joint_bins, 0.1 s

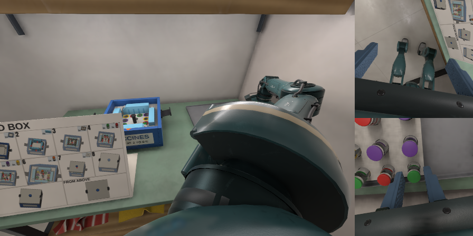R joints 96 113 -114 39 -79 77 -123, -1 -812 853, -2 -1 -100, 74 -67 -1, 31. L joints 114 22 -78 76 108 -115 60, 469 103 1190, 0 0 -100, 0 -100 0, 110. Torso joints 369. Base. Head -59 38. Camera 74 -74 1310, 41 -68 -61, -86 -51 0

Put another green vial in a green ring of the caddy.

128 128 128 128 128 128 129 28 128 128 128 128 128 128 128 255 128 128 128 128 128 128
